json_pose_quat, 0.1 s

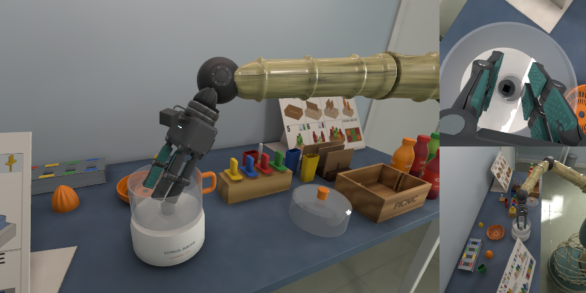R 679 59 137, -10 54 -84, 99 17 0, 35. Base. Camera 291 127 382, 83 -40 -38, -42 -91 3
{"arm": {"position": [0.679, 0.059, 0.137], "rotation": [0.220, -0.617, -0.733, -0.184], "gripper": 0.035}, "base": [0.000, 0.000, 0.000]}

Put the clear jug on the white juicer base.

{"arm": {"position": [0.679, 0.059, 0.133], "rotation": [0.219, -0.617, -0.733, -0.184], "gripper": 0.000}}
